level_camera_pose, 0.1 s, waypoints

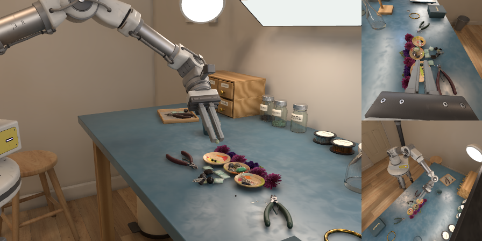R 86 263 783, 24 61 -75, -95 0 -30, 9. Camera 329, 0 27 96, 100 1 0
R522566446524561425405500470009

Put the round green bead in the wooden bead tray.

R519564454531561427408500461000
